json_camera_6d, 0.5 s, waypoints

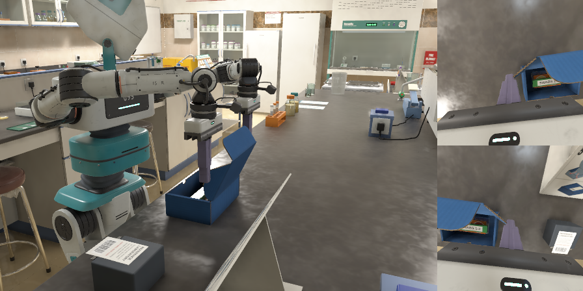R -37 85 996, 0 96 29, -41 26 -87, 0. L 98 -4 1289, 0 96 29, -40 27 -87, 0. Base. Camera 544, 0 -96 -29
{"right": {"position": [-0.037, 0.085, 0.996], "rotation": [0.911, 0.117, -0.397, -0.413, 0.264, -0.871], "gripper": 0.000}, "left": {"position": [0.098, -0.004, 1.289], "rotation": [0.914, 0.114, -0.389, -0.405, 0.268, -0.874], "gripper": 0.000}, "base": [0.000, 0.000, 0.000]}

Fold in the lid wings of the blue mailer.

{"right": {"position": [-0.040, 0.059, 1.052], "rotation": [0.914, 0.121, -0.387, -0.400, 0.428, -0.810], "gripper": 0.000}, "left": {"position": [0.050, -0.002, 1.250], "rotation": [0.910, 0.120, -0.396, -0.408, 0.099, -0.908], "gripper": 0.001}, "base": [0.000, 0.000, 0.000]}
